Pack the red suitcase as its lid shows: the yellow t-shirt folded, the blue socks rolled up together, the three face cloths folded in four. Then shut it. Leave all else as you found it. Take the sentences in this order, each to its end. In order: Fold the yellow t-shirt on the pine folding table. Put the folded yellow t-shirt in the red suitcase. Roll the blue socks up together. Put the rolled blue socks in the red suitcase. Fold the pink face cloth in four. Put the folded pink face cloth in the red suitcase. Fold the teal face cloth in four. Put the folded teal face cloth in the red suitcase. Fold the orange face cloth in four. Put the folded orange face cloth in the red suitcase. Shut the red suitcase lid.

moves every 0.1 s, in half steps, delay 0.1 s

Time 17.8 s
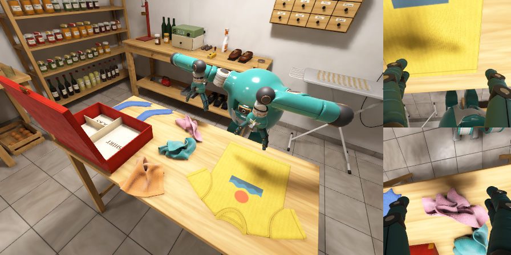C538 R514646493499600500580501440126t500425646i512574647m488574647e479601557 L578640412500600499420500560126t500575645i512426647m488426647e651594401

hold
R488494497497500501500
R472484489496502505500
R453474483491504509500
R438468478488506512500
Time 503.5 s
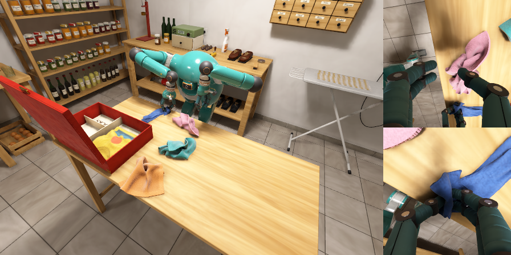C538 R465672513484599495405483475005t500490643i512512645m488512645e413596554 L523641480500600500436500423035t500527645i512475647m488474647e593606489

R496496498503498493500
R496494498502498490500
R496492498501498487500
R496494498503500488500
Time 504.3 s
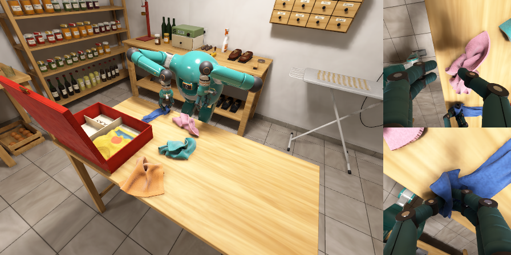C538 R464670513499600500404499474005t500489643i512511645m488512645e406598558 L523641480500600500436500423035t500527645i512475647m488474647e593607489

R496496500503498488500
R496496500502498490500i500487495
R496494498502498490500m500487495
R496496498503496488500
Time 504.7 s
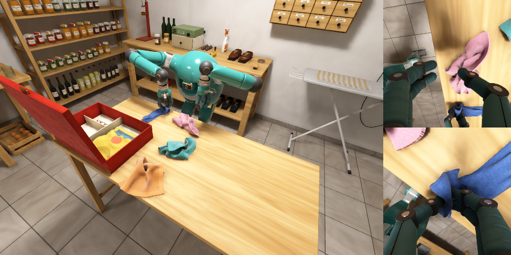C538 R463669513506600501404506472005t500489643i512511645m488512645e404600560 L523641480500600500436500423035t500527645i512475647m488474647e593607489

R495496497503496488500t500516492
R495496497505496489500m500487494
R495496497505496489500
R496498500503496488500
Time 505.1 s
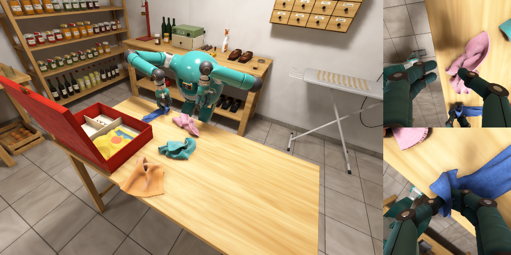C538 R463668512515599505406516470005t500489643i512511645m488511645e401603562 L523641480500600500436500423035t500527645i512475647m488474647e593607489

R494498499502498490500t500517492
R494496499502498490500
R495496497505496489500
R495498497505496489500m500487495
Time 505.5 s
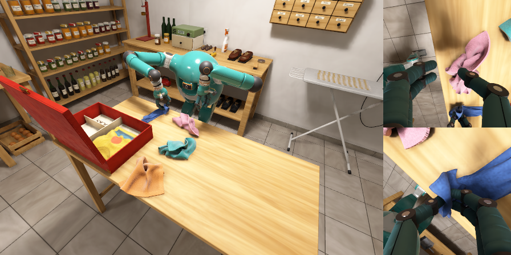C538 R462668512522597507408523468005t500489644i512511645m488511645e399605563 L523641480500600500436500423035t500527645i512475647m488474647e593607489

R495498497503496488500
R495498497503498488500
R495498497502496490500i500487494m500486494
R495498497502496490500
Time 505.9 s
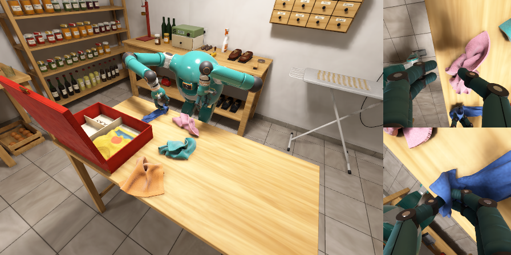C538 R461667512529595511411531467005t500489644i512511645m488511645e397608564 L523641480500600500436500423035t500527645i512475647m488474647e593607489

R495498497505496489500
R494498499505496489500
R495498497504496491500i500487495
R495498497504496491500
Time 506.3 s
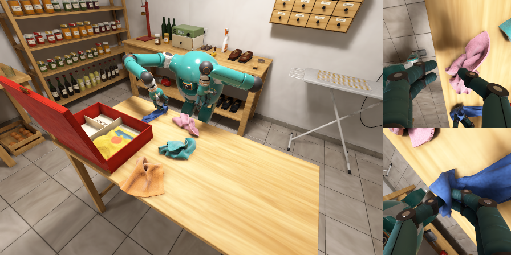C538 R460667512536592515415539465005t500489644i512510645m488511645e396610564 L523641480500600500436500423035t500527645i512475647m488474647e593607489

R495498497505496489500
R495500497505496489500
R495500497504494491500t500518491
R495500497502494490500
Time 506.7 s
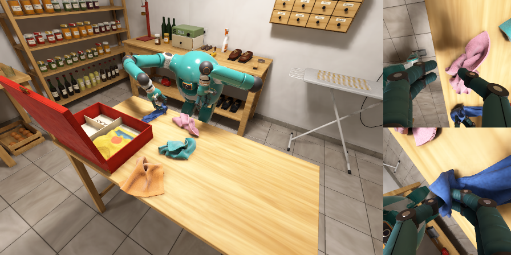C538 R458666511542589519419546465005t500489644i512510645m488511645e395613564 L523641480500600500436500423035t500527645i512475647m488474647e593607489

R495498497503496488500
R493500497505496489500
R493500497504496491500
R495500497504496491500
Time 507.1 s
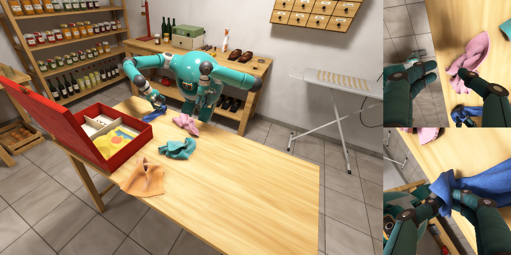C538 R457666511549584524425554463004t500489644i512510645m488511645e395616563 L523641480500600500436500423035t500527645i512475647m488474647e593607489

R495500497503496493500
R496500498503496495500e505498494
R498500499e504494497
Re499500502
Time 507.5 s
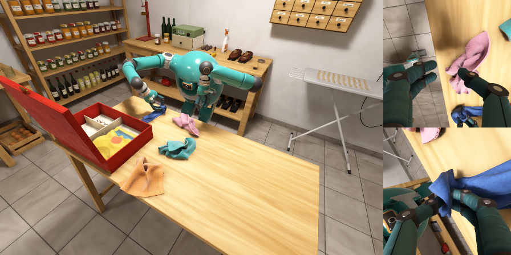C538 R456666510552581527428558462004t500489644i512510645m488511645e396617563 L523641480500600500436500423035t500527645i512475647m488474647e593607489

hold
hold
hold
hold
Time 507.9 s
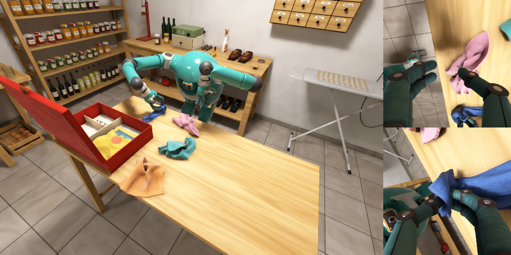C538 R456666510552581527428559462004t500489644i512510645m488511645e396617563 L523641480500600500436500423035t500527645i512475647m488474647e593606489

R498500499501500498500
R498500499502498496500
R496500498504498495500
R497502496505496494500
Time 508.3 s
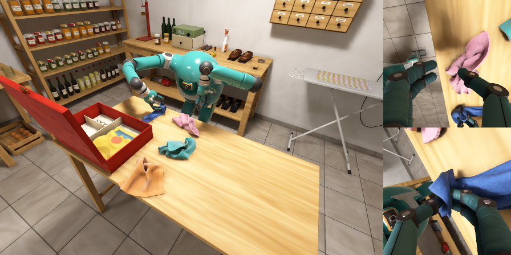C538 R456666510553580528430560462004t500489644i512510645m488511645e396618563 L523641480500600500436500423035t500527645i512475647m488474647e593606489

R495502496504496491500
R495500496504496491500
R493500497506496492500
R493502497506496492500
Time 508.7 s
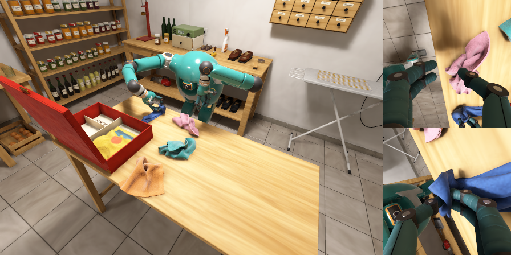C538 R455666510557576532434566463004t500489644i512510645m488510645e397620561 L523641480500600500436500423035t500527645i512475647m488474647e593607489

R493502497504496491500
R494502495504496491500
R494502495506496492500
R494502495506496492500
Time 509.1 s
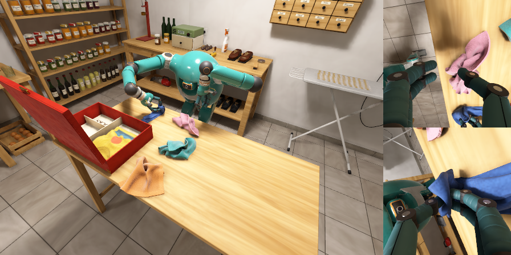C538 R453666509561570537440571464004t500489644i512510645m488510645e399623559 L523641480500600500436500423035t500527645i512475647m488474647e593607489

R491502496504496491500
R491502496504496491500
R492502494506496492500
R492504494506496492500
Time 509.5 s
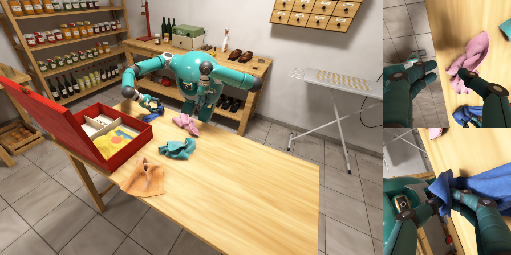C538 R452667508564565542446576465004t500489644i512510645m488510645e401625557 L523641480500600500436500423035t500527645i512475647m488474647e593607489

R490504493505496494500
R490504493503496493500
R492504494503496493500
R494504495504496495500
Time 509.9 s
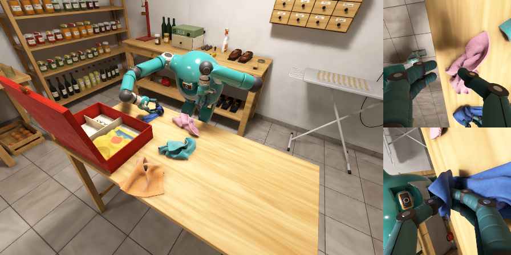C538 R450667506566559546451580466004t500489644i512510645m488510645e405628554 L523641480500600500436500423035t500527645i512475647m488474647e593606489

R495502497504498497500
R496502498
hold
hold
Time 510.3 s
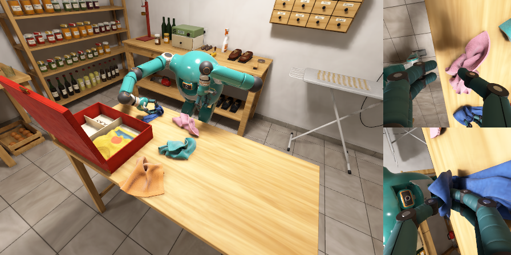C538 R449668506567557548453582467004t500488644i512510645m488510645e407629552 L523641480500600500436500423035t500527645i512475647m488474647e593607489

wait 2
R496500498
R495500496498500499500
R494500495
hold
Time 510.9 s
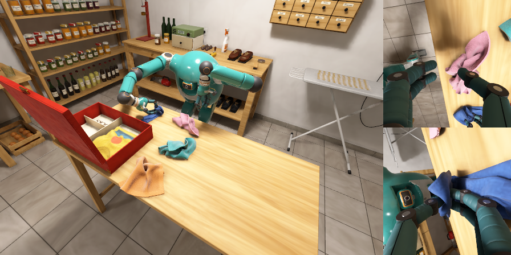C538 R448668505567558547453582467004t500488644i512510645m488510645e408629552 L523641480500600500436500423035t500527645i512475647m488474647e593607489

hold
hold
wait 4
R496496498493500510500
R495492497483500523500t500511494i500494497m500493497
